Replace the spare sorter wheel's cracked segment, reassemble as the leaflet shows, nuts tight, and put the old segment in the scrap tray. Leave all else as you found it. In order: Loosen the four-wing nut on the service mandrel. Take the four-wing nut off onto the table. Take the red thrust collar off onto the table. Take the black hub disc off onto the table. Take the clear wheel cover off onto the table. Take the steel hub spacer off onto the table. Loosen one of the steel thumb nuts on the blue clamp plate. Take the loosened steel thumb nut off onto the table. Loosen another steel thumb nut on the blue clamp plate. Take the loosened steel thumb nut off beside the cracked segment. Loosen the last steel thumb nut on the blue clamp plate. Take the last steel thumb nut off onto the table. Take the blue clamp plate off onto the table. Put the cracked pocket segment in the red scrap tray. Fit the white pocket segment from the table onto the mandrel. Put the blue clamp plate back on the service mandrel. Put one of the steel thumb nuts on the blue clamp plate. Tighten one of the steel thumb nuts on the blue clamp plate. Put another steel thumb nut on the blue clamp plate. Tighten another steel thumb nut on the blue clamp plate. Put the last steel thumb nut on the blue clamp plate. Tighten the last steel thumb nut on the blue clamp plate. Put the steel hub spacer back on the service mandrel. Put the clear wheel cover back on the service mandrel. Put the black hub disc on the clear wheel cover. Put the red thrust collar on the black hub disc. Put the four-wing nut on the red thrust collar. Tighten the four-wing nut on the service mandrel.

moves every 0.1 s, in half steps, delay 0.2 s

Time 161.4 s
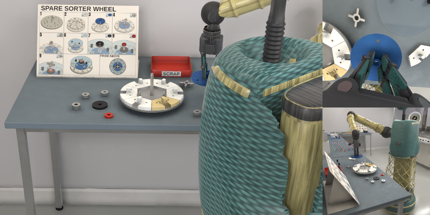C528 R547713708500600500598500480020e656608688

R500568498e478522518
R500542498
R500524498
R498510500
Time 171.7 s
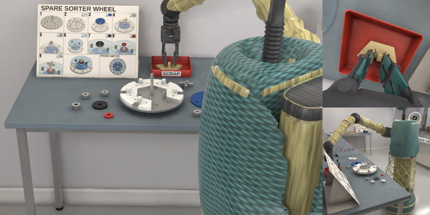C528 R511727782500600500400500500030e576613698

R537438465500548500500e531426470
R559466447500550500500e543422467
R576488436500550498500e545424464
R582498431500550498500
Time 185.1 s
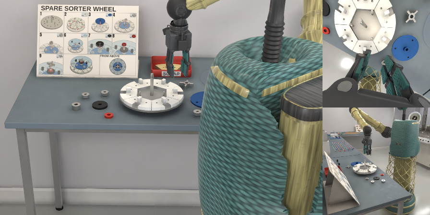C528 R518697688499600500597501526039e628592688

R593508562500528498500e592532486
R582536553500530498500e565536493
R563570541500532498500e538536503
R534594525500530498500e505530514
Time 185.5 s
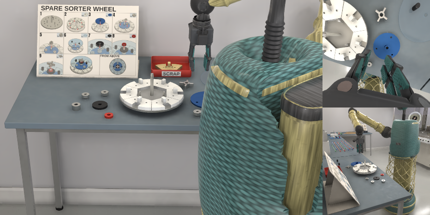C528 R538698702499600500600501506039e650598686

R511602507502526498500e476524524
R500588498502518498500e470520524
R498564498502510500500
R500536500
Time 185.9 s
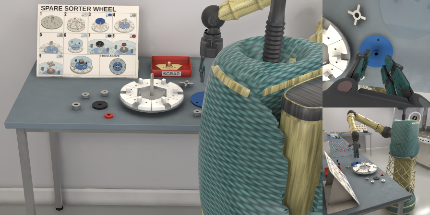C528 R547716708500600499599500484039e653605689

R500516498
R500506498
R498502498
hold
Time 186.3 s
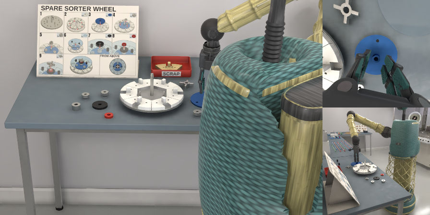C528 R547726708500600500598500480039e649607691

hold
hold
R502514498
R502528498
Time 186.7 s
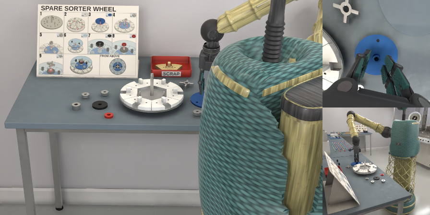C528 R547726708500600500598500480039e649607691

R500534498
R498528500
R498518498
hold
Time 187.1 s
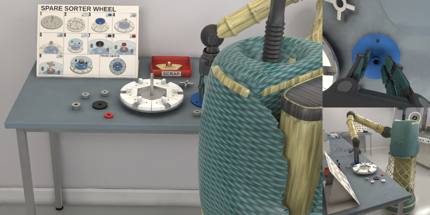C528 R547732708500600500598500480039e647609692

hold
R500498500500500500461
hold
hold
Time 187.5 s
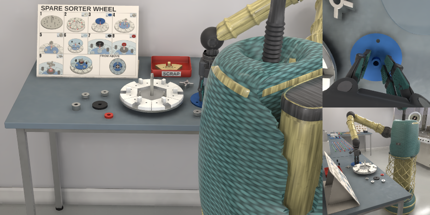C528 R547733708500600500598500480039e646609693

hold
hold
hold
R498484500e508498497
R498464500e515492491
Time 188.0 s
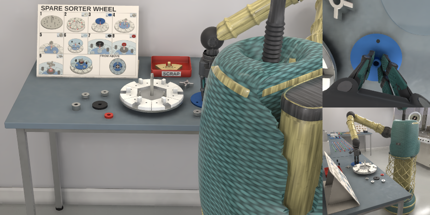C528 R547733708500600500598500480020e646609693

R500432498e522482482
R500406498e530472474
R494390498e529466470
R488392497e514464473
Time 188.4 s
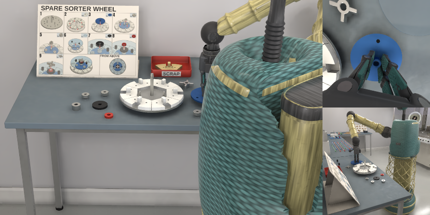C528 R547726708499600500598501480020e650607691

R464404495e481462484
R438418495e450456494
R412446491e419458505
R399472487e399466514
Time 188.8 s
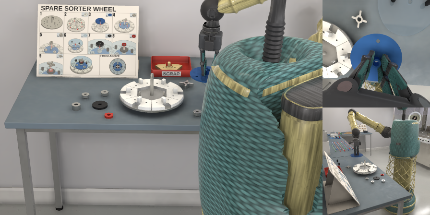C528 R544704707499600500598501480020e653600686

R393490489500500500500e390474517
R391496489e388482515
R391500489e391488511
R393500489e395492507
